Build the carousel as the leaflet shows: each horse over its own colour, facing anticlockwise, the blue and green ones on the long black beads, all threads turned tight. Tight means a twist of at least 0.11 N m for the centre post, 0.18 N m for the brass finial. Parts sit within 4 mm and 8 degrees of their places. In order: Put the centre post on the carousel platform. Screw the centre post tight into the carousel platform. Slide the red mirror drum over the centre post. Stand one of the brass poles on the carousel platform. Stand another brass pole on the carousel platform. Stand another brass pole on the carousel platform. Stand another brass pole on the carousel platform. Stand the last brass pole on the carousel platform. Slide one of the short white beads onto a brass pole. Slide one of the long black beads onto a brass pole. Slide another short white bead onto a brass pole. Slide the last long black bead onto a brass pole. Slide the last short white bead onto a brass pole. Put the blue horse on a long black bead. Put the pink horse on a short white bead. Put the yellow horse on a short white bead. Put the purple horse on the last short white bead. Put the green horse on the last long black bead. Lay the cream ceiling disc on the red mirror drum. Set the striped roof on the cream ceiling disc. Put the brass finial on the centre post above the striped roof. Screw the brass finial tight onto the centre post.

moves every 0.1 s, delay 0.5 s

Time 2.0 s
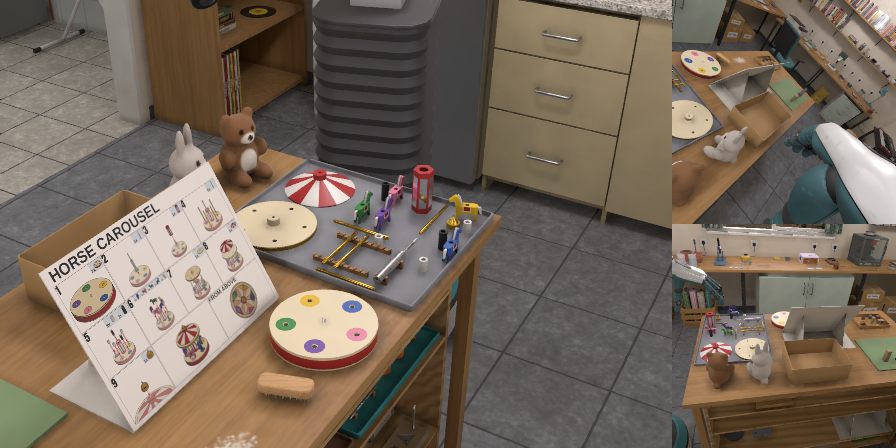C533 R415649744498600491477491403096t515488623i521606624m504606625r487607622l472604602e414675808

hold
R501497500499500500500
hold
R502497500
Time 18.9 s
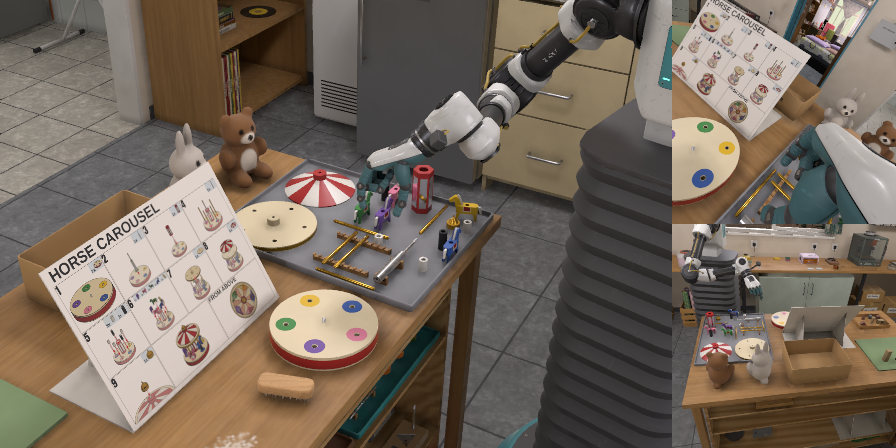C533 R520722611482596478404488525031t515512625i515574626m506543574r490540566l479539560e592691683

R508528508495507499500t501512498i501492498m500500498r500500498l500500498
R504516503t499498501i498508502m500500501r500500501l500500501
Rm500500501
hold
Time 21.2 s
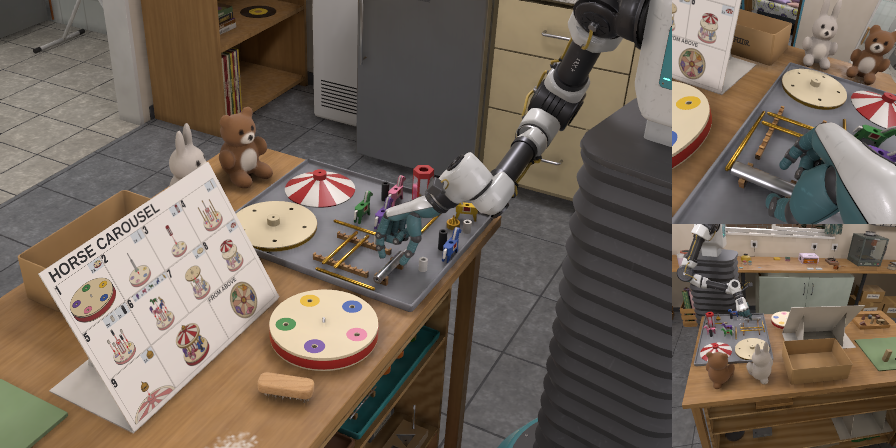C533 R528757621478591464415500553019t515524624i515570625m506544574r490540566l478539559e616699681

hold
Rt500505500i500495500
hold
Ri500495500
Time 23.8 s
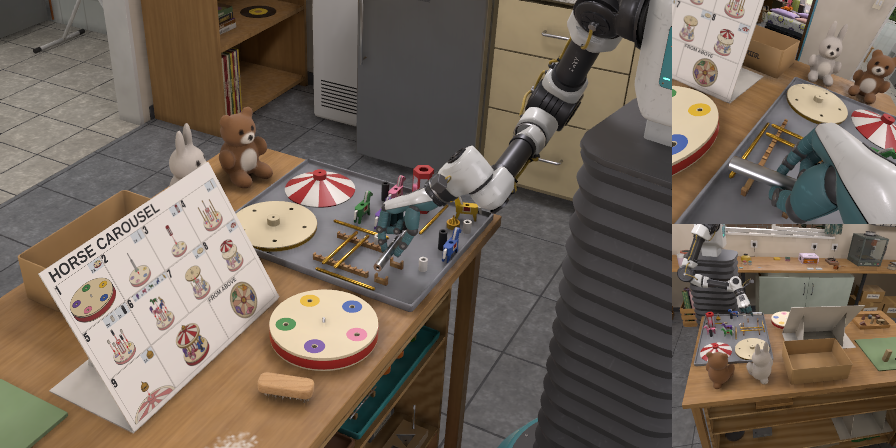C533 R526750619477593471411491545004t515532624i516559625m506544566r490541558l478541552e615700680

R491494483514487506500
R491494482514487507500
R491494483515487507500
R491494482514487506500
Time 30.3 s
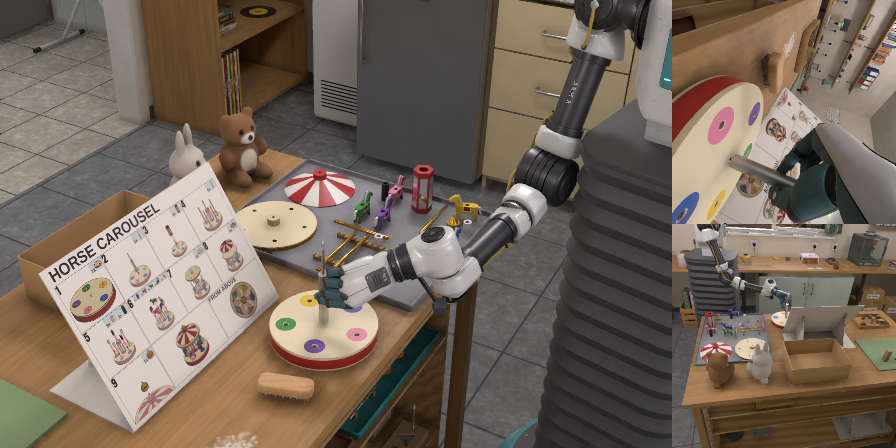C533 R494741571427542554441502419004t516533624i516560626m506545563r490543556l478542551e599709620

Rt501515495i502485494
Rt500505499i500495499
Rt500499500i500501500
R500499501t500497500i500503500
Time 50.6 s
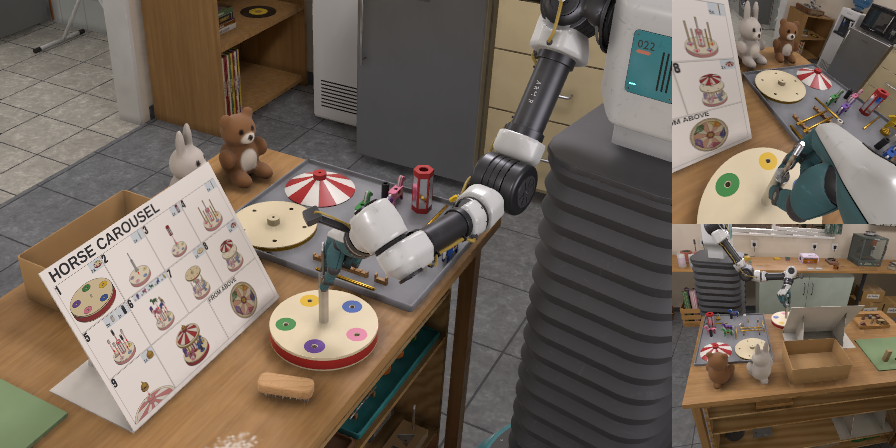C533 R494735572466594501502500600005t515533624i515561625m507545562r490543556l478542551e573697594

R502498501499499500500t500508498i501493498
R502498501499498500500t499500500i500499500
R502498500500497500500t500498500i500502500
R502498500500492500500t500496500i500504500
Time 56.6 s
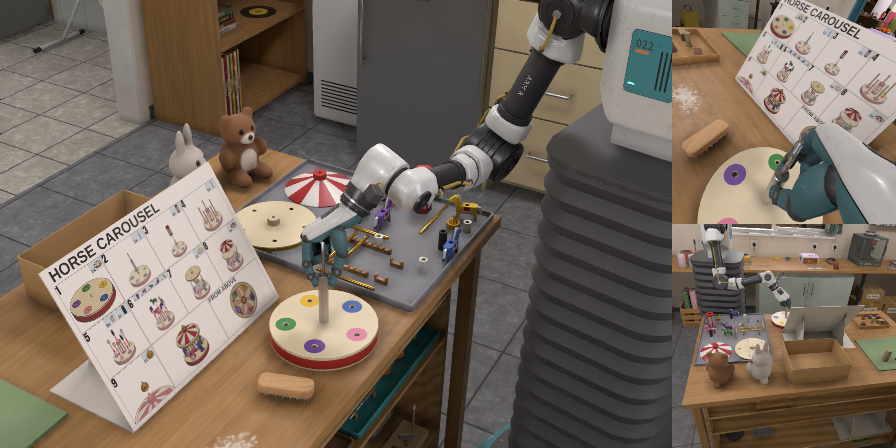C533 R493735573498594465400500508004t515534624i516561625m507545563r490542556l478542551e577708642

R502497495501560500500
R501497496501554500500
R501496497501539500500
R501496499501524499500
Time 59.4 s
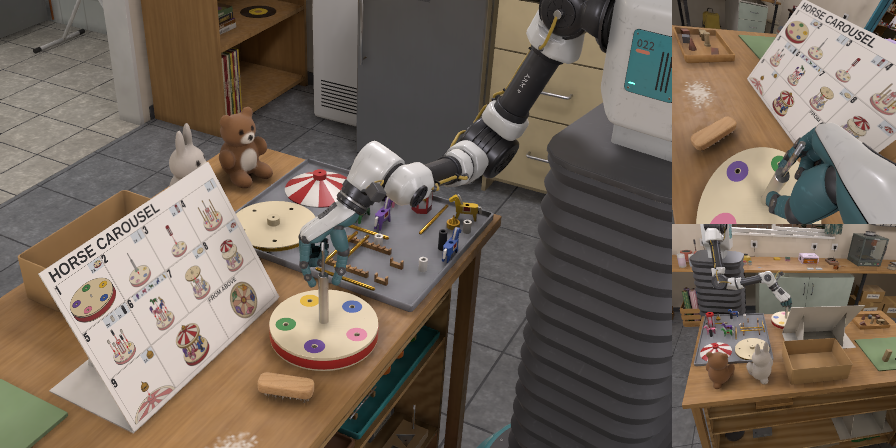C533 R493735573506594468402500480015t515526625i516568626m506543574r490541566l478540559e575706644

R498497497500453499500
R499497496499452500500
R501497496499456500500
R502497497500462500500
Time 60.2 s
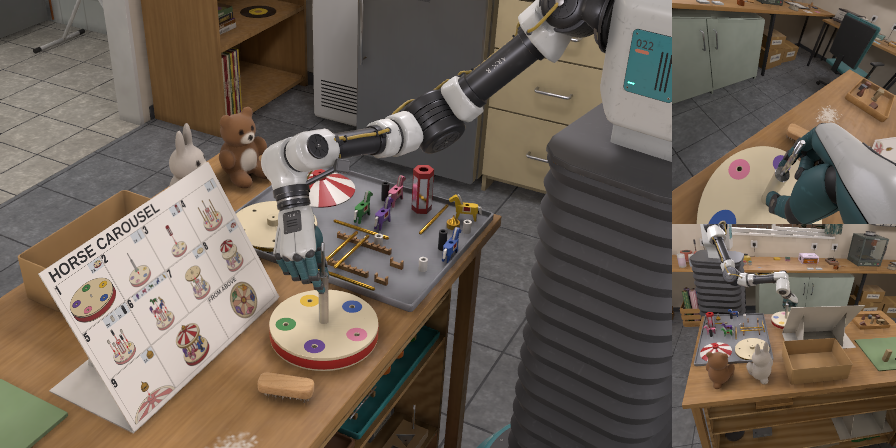C533 R492735572534594498493500400015t515526625i516568626m506543574r490541566l478539560e547689638

hold
R503498501500496501500
hold
R503498501500500500500
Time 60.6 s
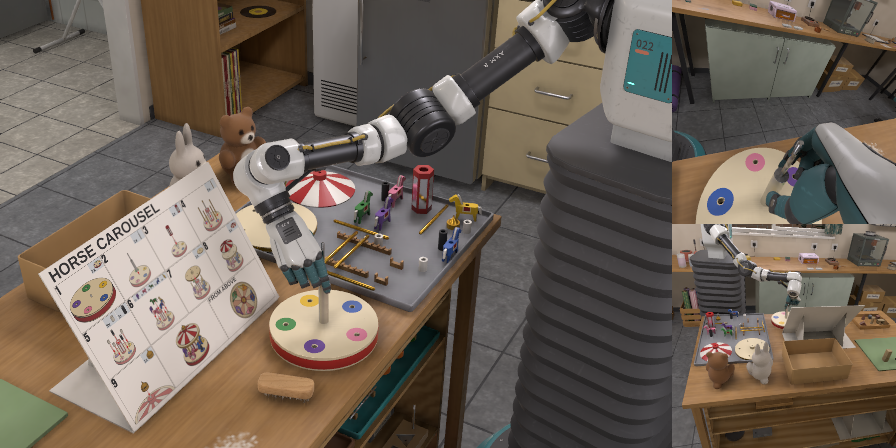C533 R492735572532594512537499407015t515526625i516568626m506543574r490541566l478539560e539679616

hold
Rt499503500i499497500
Rt500506500i500494500
Ri500494500
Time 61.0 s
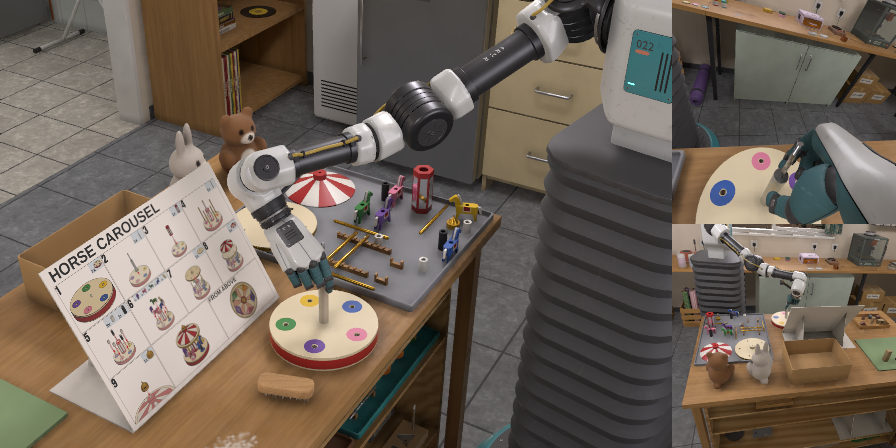C533 R492735572529594516549500413015t515526625i516568626m506543574r490541566l478539560e536671607

R503498501500501500500t500505500i501493500
Ri501494500
R503498501500502500500t500502499i500497499
R503498501500504500500t501508498i501492497m500500499r500500499l501500499
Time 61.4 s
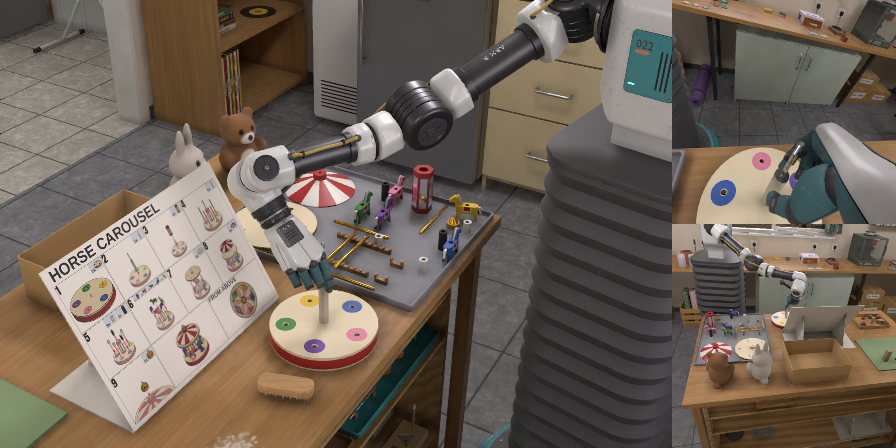C533 R493735572530594517549500413013t515527625i515566626m506543574r490541566l478539560e536671607

R502498502500511500500t501514496i502487495m500500497r500500497l501500497
R502498502500519500500t502517494i503484494
R502498503500525500500m500500497r500500497l501500497
R502497503500527500500i502484494m500500497r500500497l501500497
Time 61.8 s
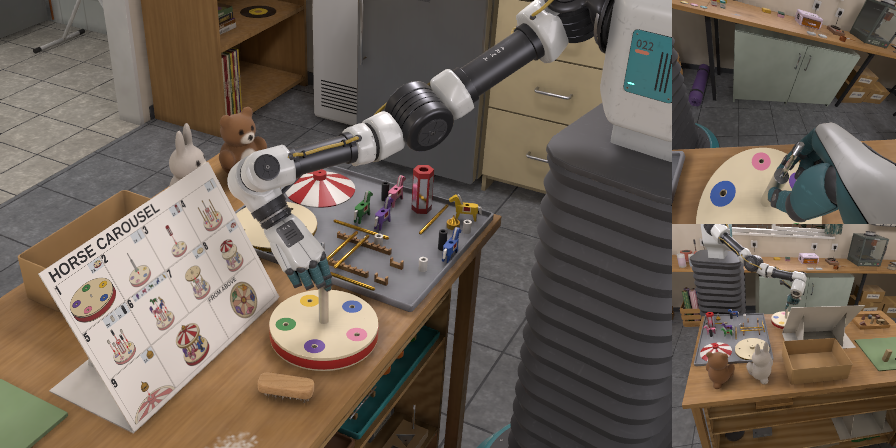C533 R493735571530594516548500412006t515531625i516561627m506543574r490541566l478539560e537671607

R502498502500531500500m500500497
R502498503500539501500t504515496i502483494m500500497r500500497l500500498
R502498503500546501500t505515495m500500497l500500498
R503498504500548500500m500500497r500501497
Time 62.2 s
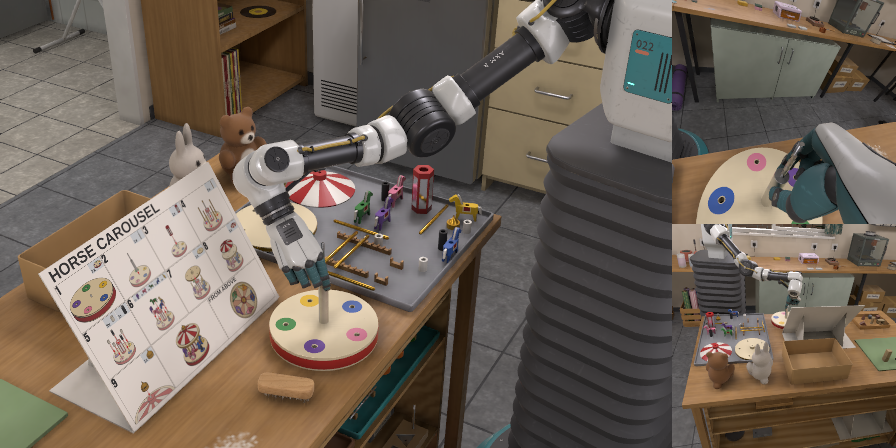C533 R493735572532594511531500405004t514533624i516560626m506543571r490540563l479539557e539679615

R503498503499547500500
R504498502499546500500t505514496m500500497r500501498l500501499
R504498502499546501500
R504498501500546501500
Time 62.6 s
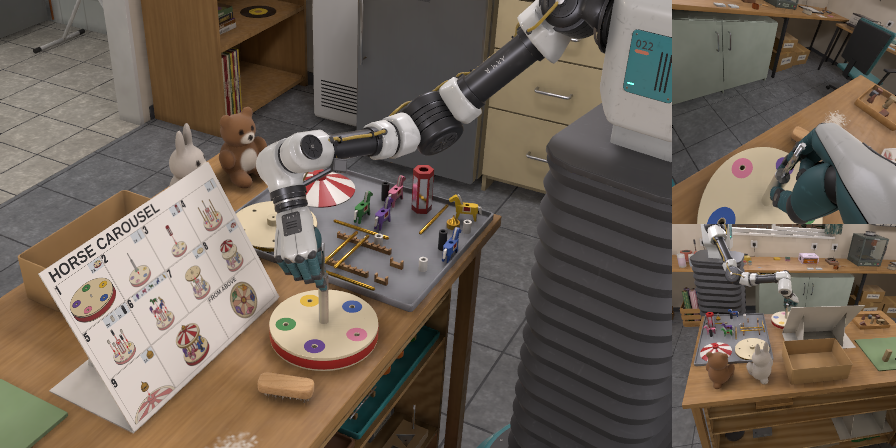C533 R493735572533594493477501403004t513533624i515560626m507544567r490540560l479539554e549690642

R505498501500547500500m500501499r499501499l500501499
R505498501500548500500
R505498500500550500500
R505498500501552500500r500501499l500501499
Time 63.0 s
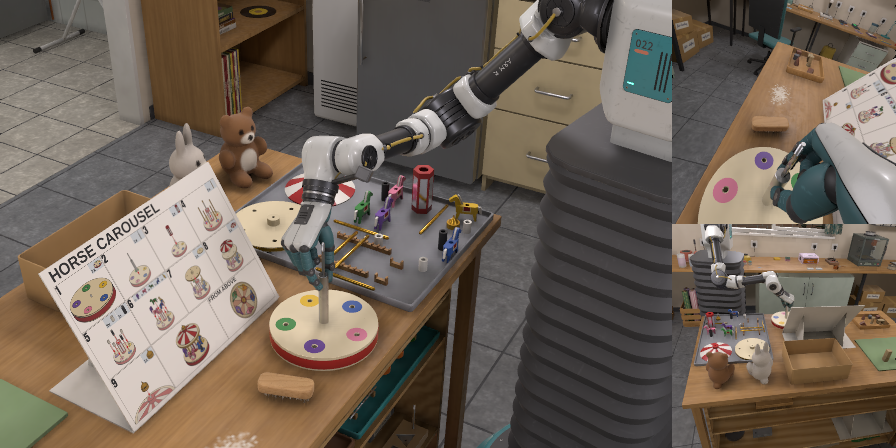C533 R493735572525594476430501429004t514534624i515561626m507544565r490541558l479540552e557694653

R505498499501554500500
R505498498502556500500
R505498497502559500500
R505498496501560500500
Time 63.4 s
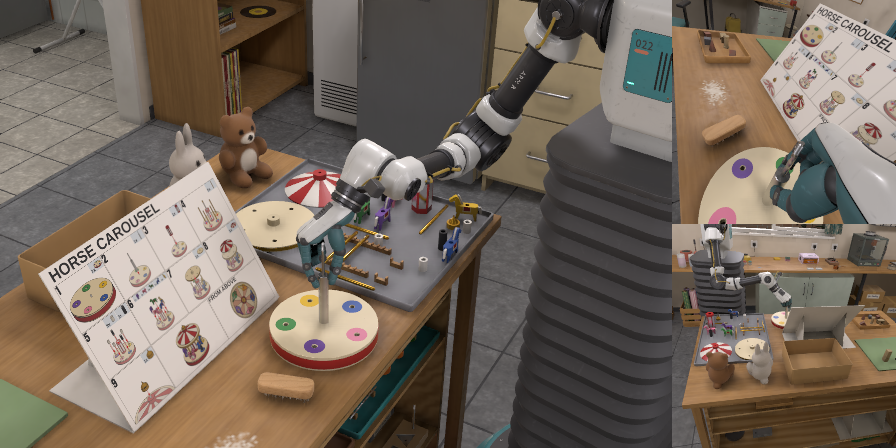C533 R493735573506594466401500485004t514534624i515561626m507545563r490542557l478541551e572704649

R504498496501561500500
R503497495501560500500
R502497495501558499500
R502497496501543500500
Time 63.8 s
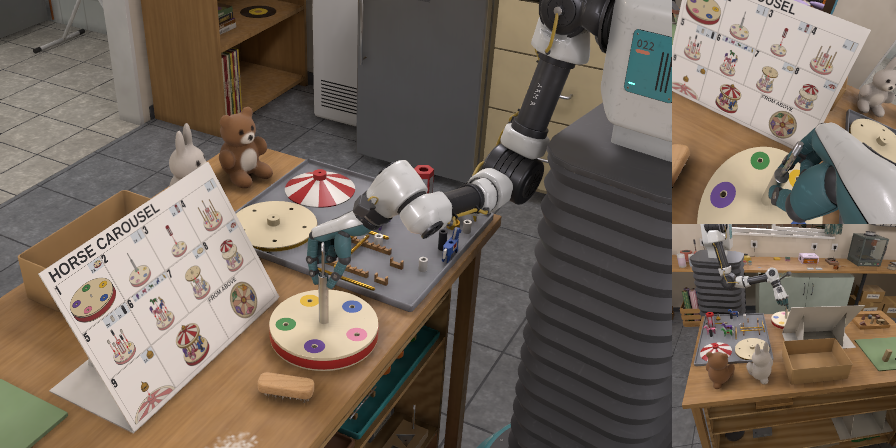C533 R494735573482594471417501556005t516533624i515561626m507545563r490543556l478542551e584710625

R502496498501528500500
R502497499500513500500
hold
hold
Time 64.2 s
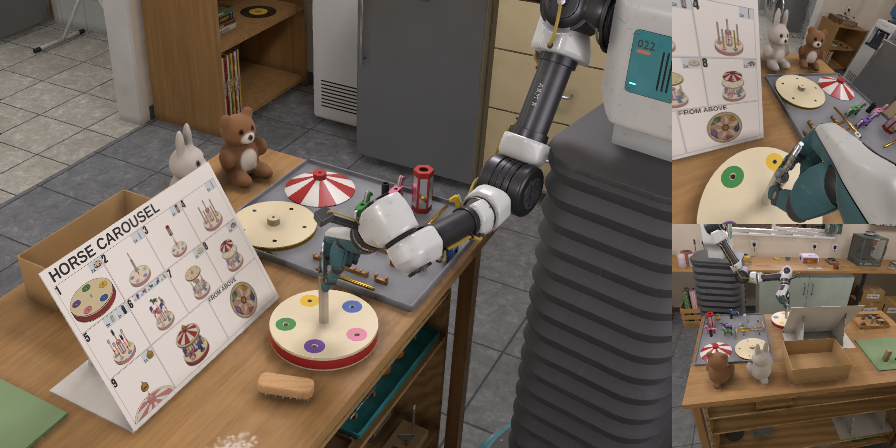C533 R494735572466594494484501599005t516533624i515560626m507545563r490543556l478542551e578703601

hold
Rt501508498i501491498
R501497500500499500500t499500500i500501500
R501497500500497500500t500498500i500502500
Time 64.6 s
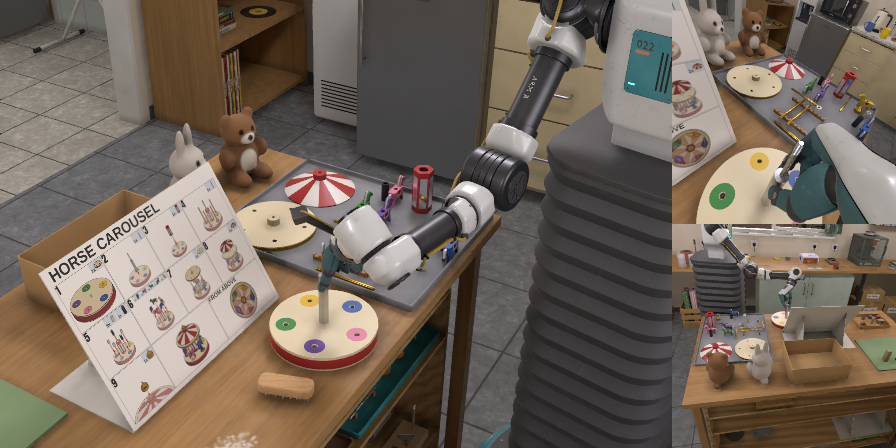C533 R494735572466594507519500598005t516533624i515560626m507545563r490543556l478542551e569694591

R501498500500492500500t500496500i499504500
R501499501500475500500t500494499i499506499m500500502r500499502l500499501
R501499503500456500500t500496500i500506499m500499505r500497503l501498505
R502499505500445500500i500503499m500499504r500498506l500499504
R501497505500442501500m500499507r500499504l501498504
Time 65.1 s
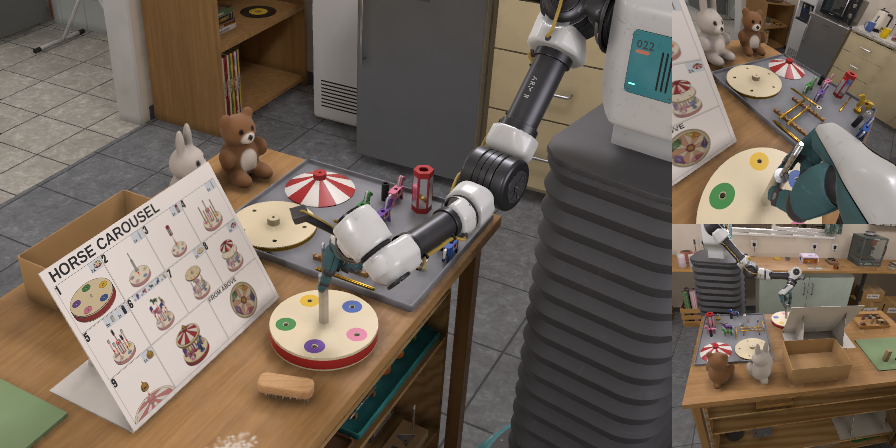C533 R494735572466594506518500598007t516531625i515562626m507545563r490543556l478542551e569694591

R499498504500441501500i500499500l501499504
R498498503500440501500m499500505r500500502l501499504
R498498502500441500500r500500502
R498498500500443500500m500500502r500500502
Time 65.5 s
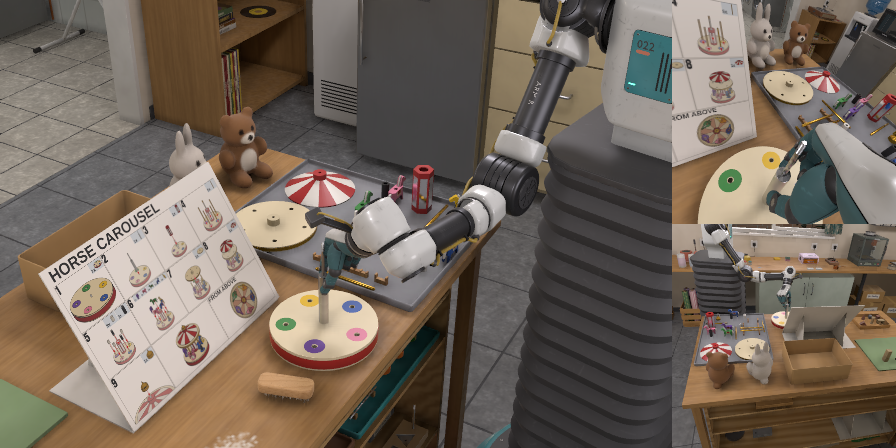C533 R494735572468594492477500597015t515526624i515568625m507544566r490541558l478540553e576700597

R498498499500445500500r500500502l500500501
R498498499500448500500r500500502
R498498499499450500500r500500502
R497498499499451499500
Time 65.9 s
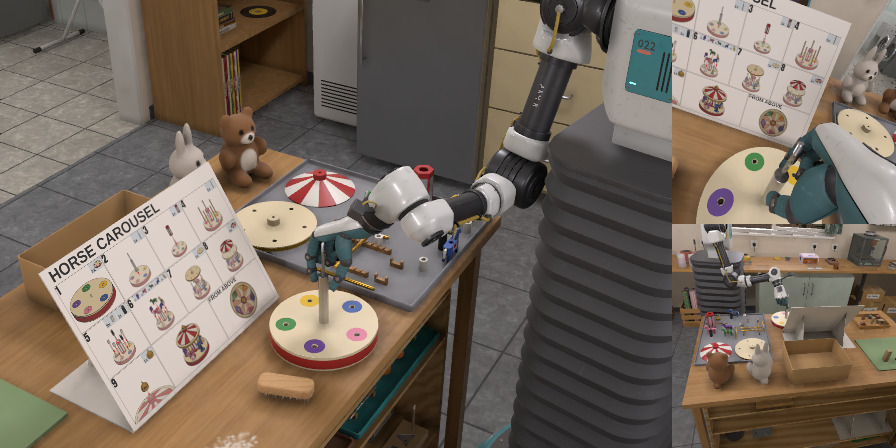C533 R494735573483594471414500551014t515526625i515568625m506543572r490540563l479539558e585710620

R497499499500452499500
R497498498500454499500
R497498498500455499500
R497497497499454499500
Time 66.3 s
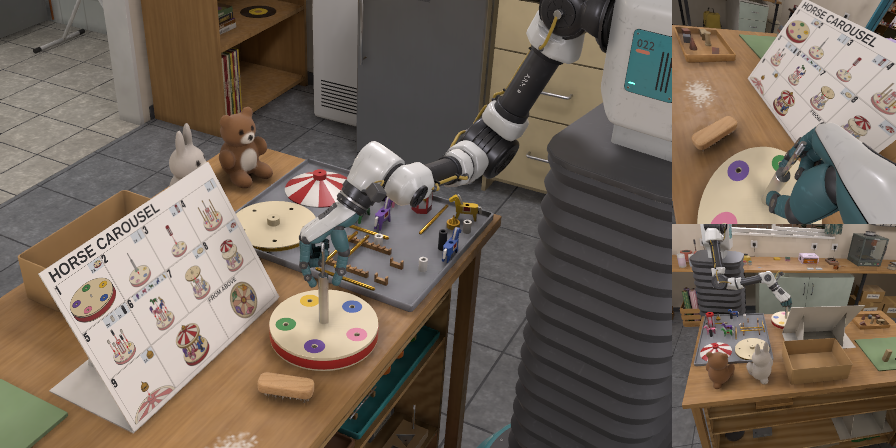C533 R494735573507594468402500480014t516526625i515568625m507543574r490540565l478539559e575707644

R498497497499452500500
R500497496499452500500
R501497496500456500500
R502497496500461500500
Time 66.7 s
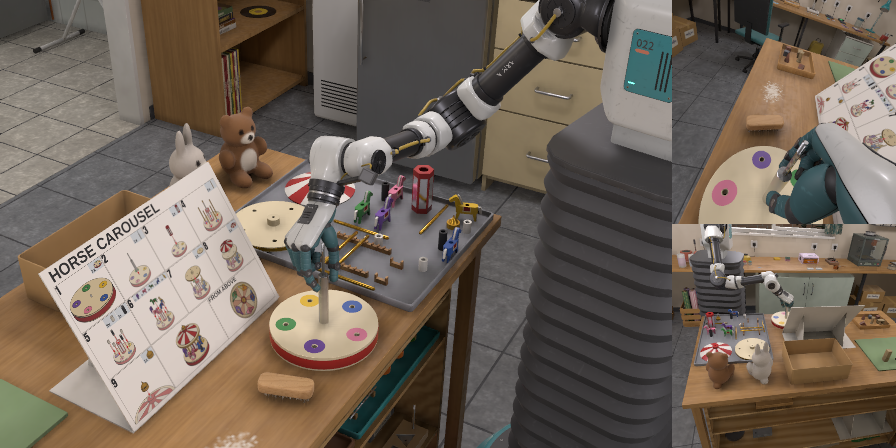C533 R493735572525594479435501424014t516526625i515568625m507543574r490540566l479539559e559696654

R502498498500465500500
R502498499500469500500
R502497499500475501500
R503497499500482501500
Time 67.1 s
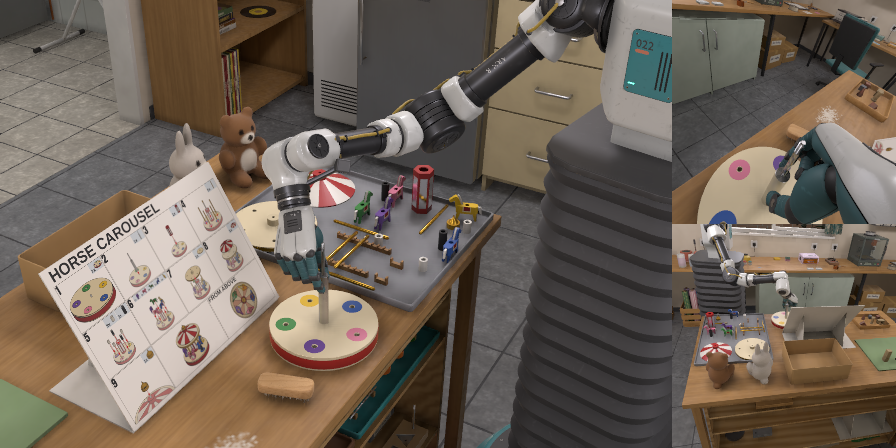C533 R493735572534594498493500400014t516526625i515568625m507543574r490540566l479539559e547689639

R503498500501490500500
R503498501
hold
hold
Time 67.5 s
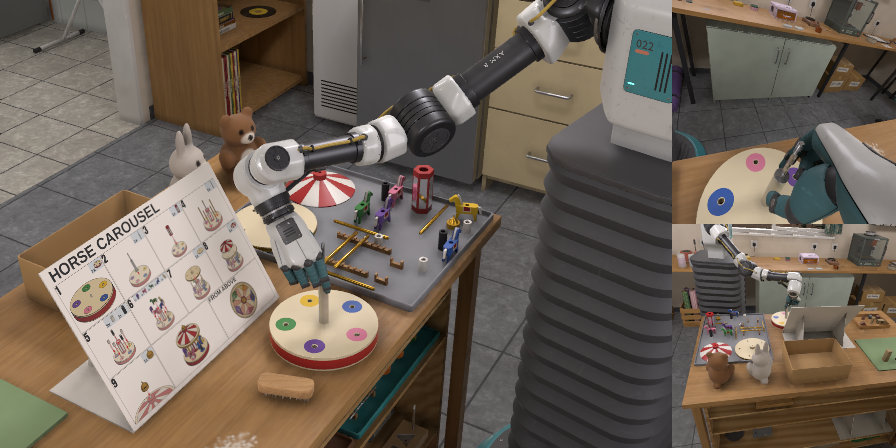C533 R493735572532594512537499407014t516526625i515568625m507543574r490540566l479539559e539679616

hold
hold
hold
R504498501
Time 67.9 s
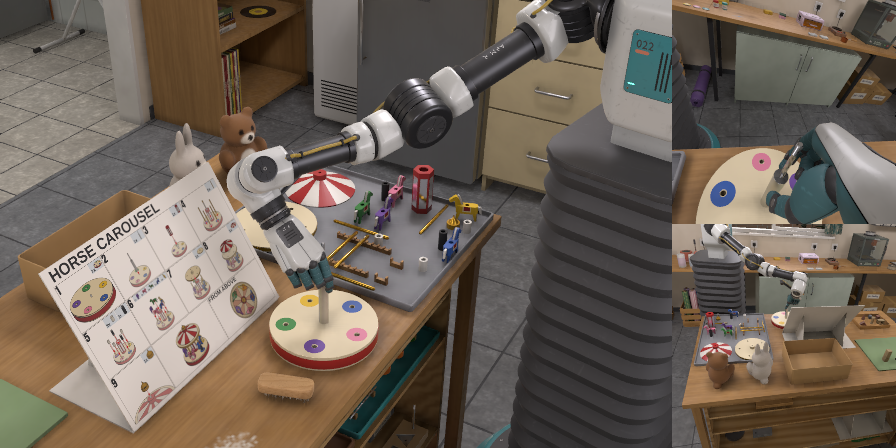C533 R493735571530594517549500413014t516526625i515568625m507543574r490540566l479539559e536669606

R505498501
hold
hold
hold
R501498500t500504500i500498500
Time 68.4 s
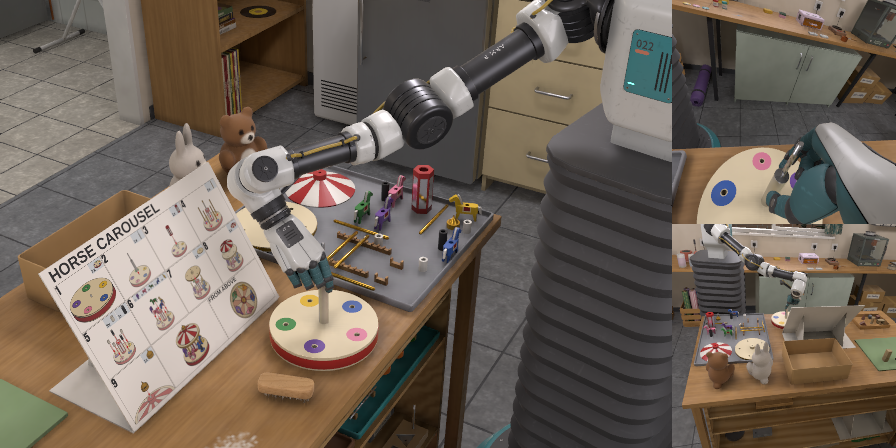C533 R493735572530594517549500413014t516526625i515568625m507543574r490540566l479539559e536670607

Rt500505500i500496500
R501497500500501501500t499505500
R502497500500502501500t499505500i500496500
R502498501500503500500t499505500i500496500
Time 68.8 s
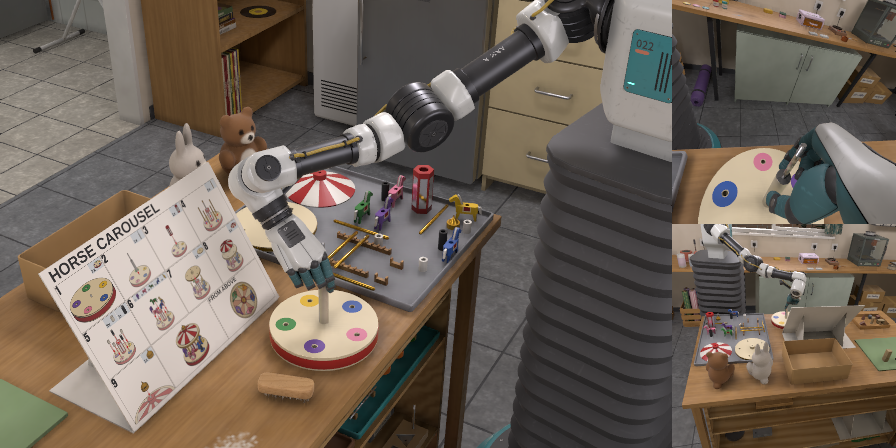C533 R493735572530594517549500413014t516526625i515568625m507543574r490540566l479539559e537672608

R502498501500505500500t500500499i500496500
R501498501500512500500i500498500
R502498502500520501500t501508498i501495499r500500499
R502498503499525500500t501515497i502490497m500500497r500500497l501501498
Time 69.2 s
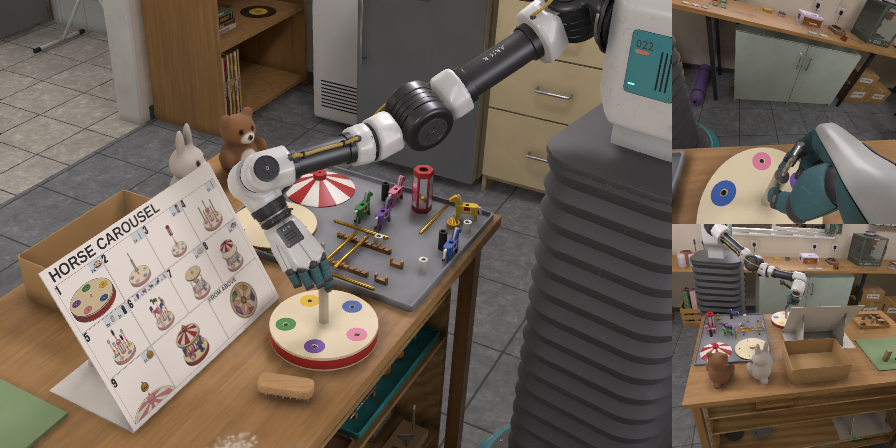C533 R493735572530594517548500412008t515531625i515564625m507543574r490540566l479539559e537671607

R502498503499526500500t502518495i503485495
R502498502500530500500i502485494m500500497r500500497l501500497
R502499502500539500500i502483494m500500497r500500497l500500498
R503498503500546500500m500500497l500500498
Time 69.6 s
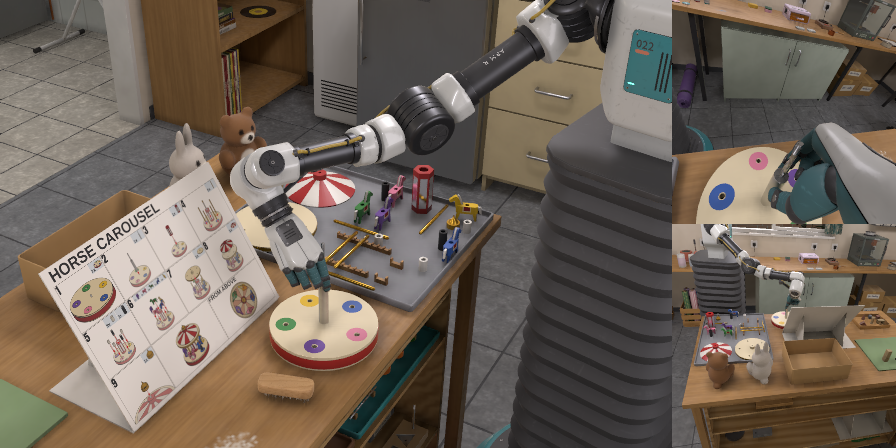C533 R492735572531594513537501407007t515531624i515562626m507543574r490540566l479539559e538676612

R504498503499548500500i502485495m500500497r500500497l500500498
R504499502499547500500
R504499501499546500500t505515495m500500497r500501497l501501498
R504498501500546500500
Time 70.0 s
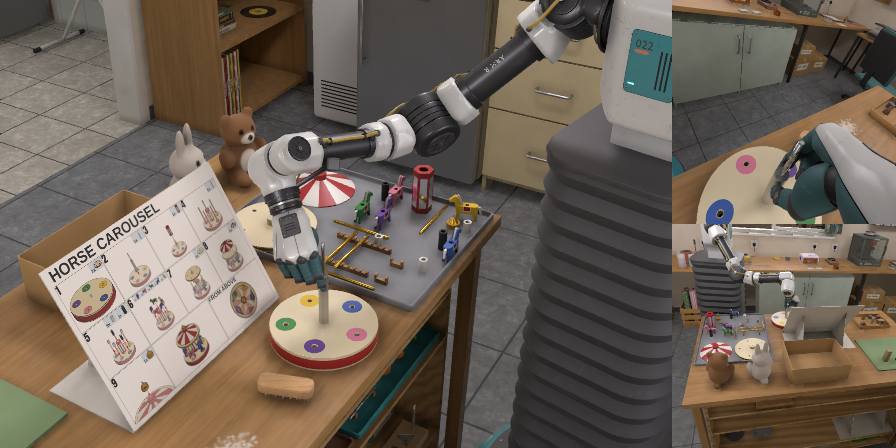C533 R492735572534594501500501400003t514534624i516561625m507543571r490540563l479539557e544686629

R504498501500547500500m500500497r500501498l500501498
R504498500500547501500
R504498500500548501500
R504498499501549501500m500501498r499501499l500501499
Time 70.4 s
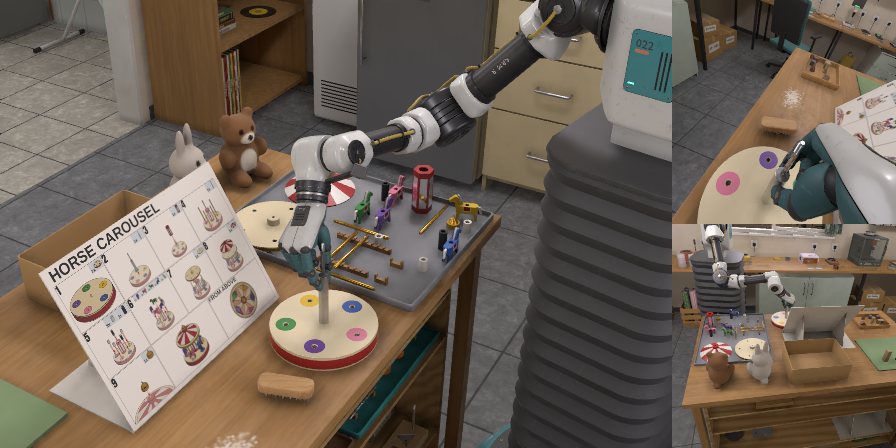C533 R493735573527594480440501420003t513535624i515562625m507543567r490540560l479539554e554693651

R504498499501552500500
R504498498501554500500
R503498498501557500500m500501500r500501499l500500499
R503498497501560500500
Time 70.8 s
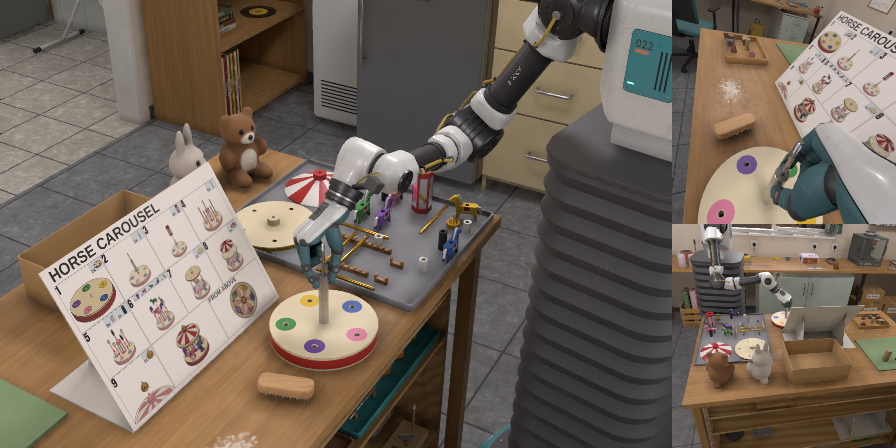C533 R493735573510594467404500471003t514535624i515562626m507543564r490541557l479541552e569702652

R503498496501561500500
R503498495502561500500
R502498495502561499500
R501497496501556499500
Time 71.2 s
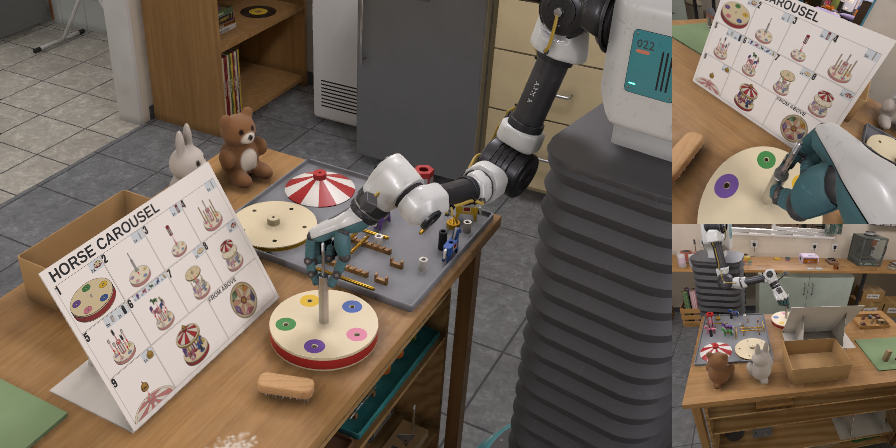C533 R494735573487594468408501539004t515534624i515562626m507544563r490542557l478542552e583710631

R501497497501543499500
R501497499501527499500
R501497500501513499500
hold
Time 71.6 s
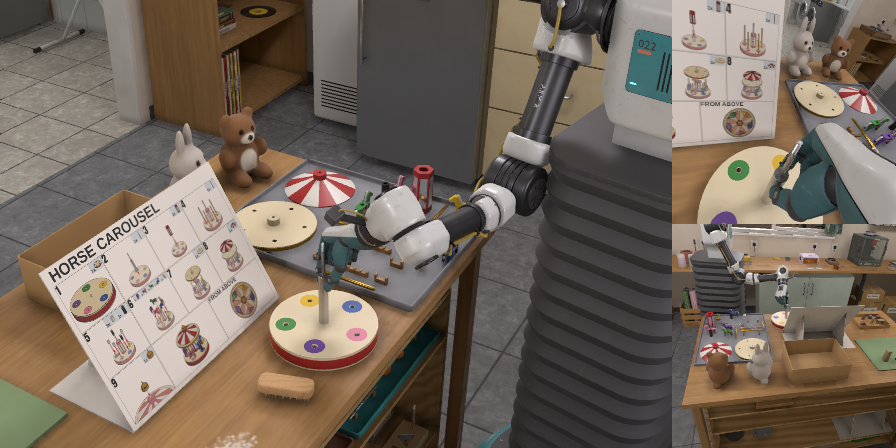C533 R494735572468594487466501594004t515534624i515561625m507545563r490542556l478542551e582706606

hold
Rr500501500
Rt502508498i501493498
R500497501501499500500t500499500i500501500r500499500
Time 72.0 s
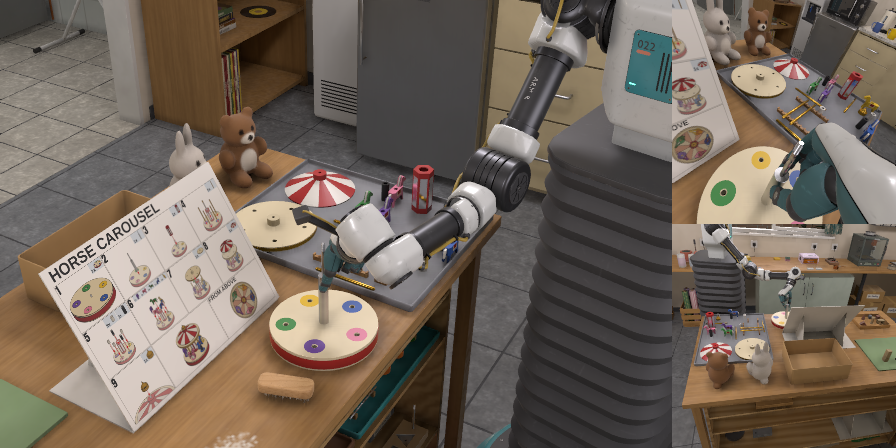C533 R494735572466594505517501599004t514534624i515561625m507545563r490542556l478542551e570695592

R500497501501497500500t500498500i500502500r500499500
R501498501501492500500t501496500i500504500
R501498502500475499500t501495500i500506500m500499503r500499502l500499502
R502498502500456500500t501495500i499504500r500499504l500499503
R502498503500445500500i500502500m499498507l501498506
R501498504501442501500t501499500m499499507r500499506l501500504
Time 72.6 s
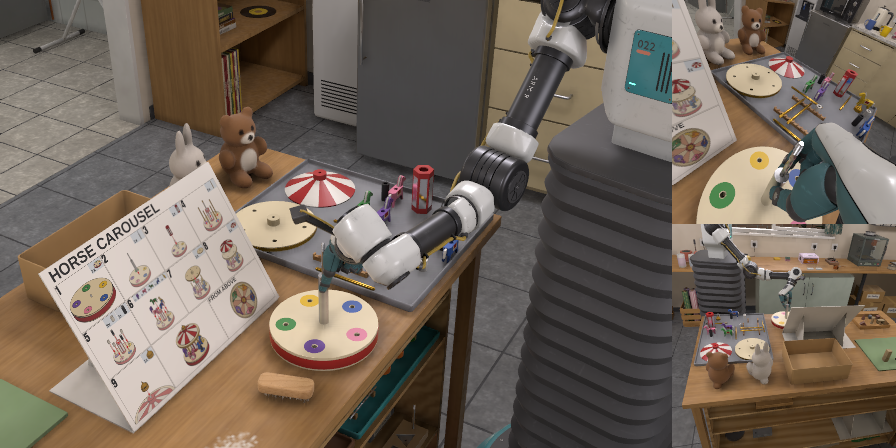C533 R494735572466594506519501598006t514533624i515562625m507545563r490543556l478542551e569694591

R499497504500441501500m500498504l501500502
R498498503500440501500m500500502r500500504l500500502
R498497501500441501500m500500502r500500502
R498498500500442500500m500501503r500500502l500500502
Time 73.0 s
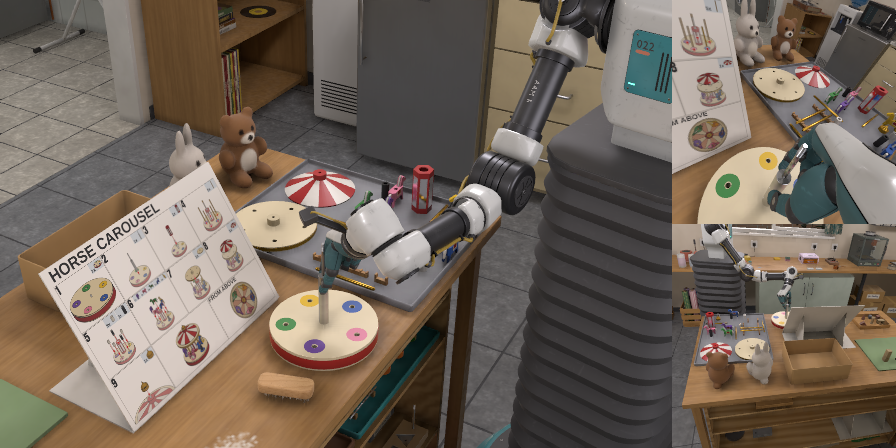C533 R493735572467594495487501599014t515527624i515567625m507544565r490541558l478541552e575701598

R498498499500445500500
R497498499500447500500
R498498499499450500500l501499501
R498498499499451499500
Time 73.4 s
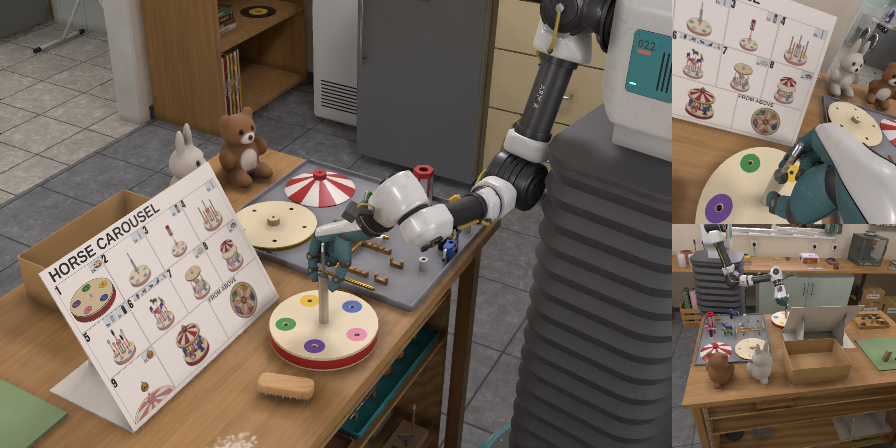C533 R493735573480594473420501560014t515526624i515568625m506542571r490540564l479540557e584710620

R497499498500453499500
R496498498500453499500
R497498497500454499500
R498497497500454499500
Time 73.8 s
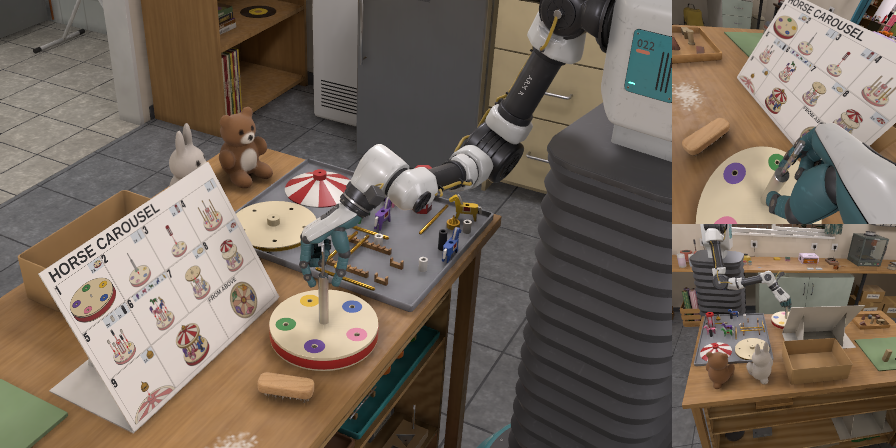C533 R493735573504594467401500488015t515526624i515568625m507543574r490540566l478540559e575707645

R498497496500453499500
R499497496499452500500
R501497496499456500500
R502497497499461500500
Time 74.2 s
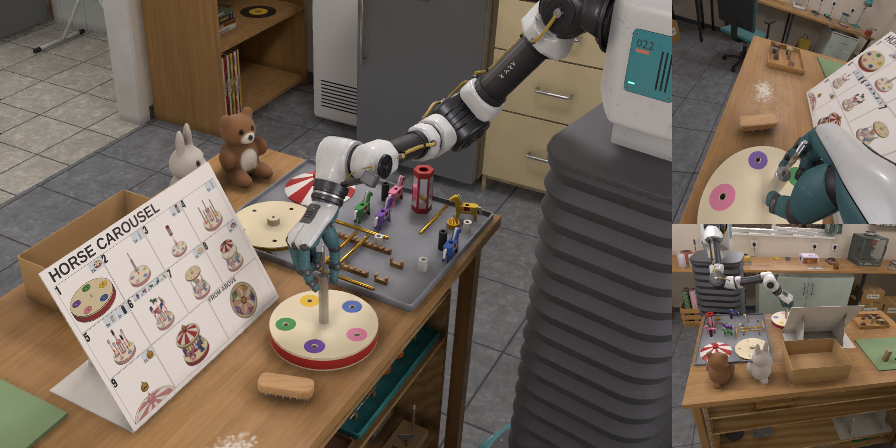C533 R493736573525594479435501424015t515526624i515568625m507543574r490540566l479539559e556694652

R502497498500466500500
R502497498500469500500
R502497499500474501500
R503497499500481501500
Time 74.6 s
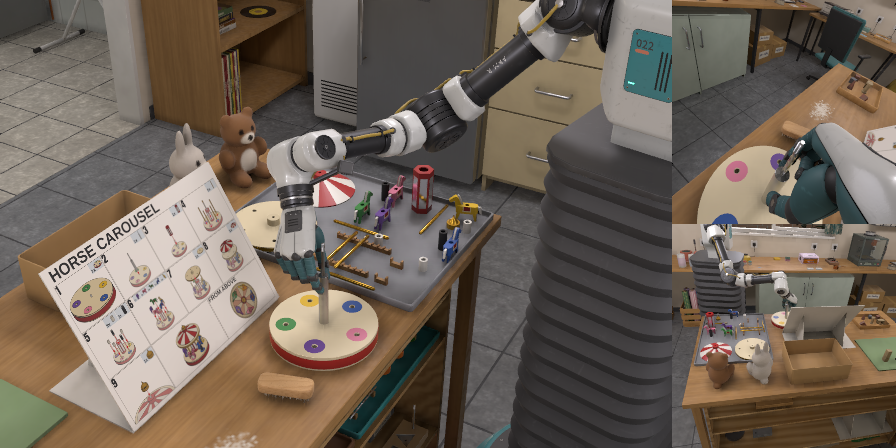C533 R492736572534594495484501401015t515526624i515568625m507543574r490540566l479539559e547689638

R503498501501490501500
hold
hold
hold
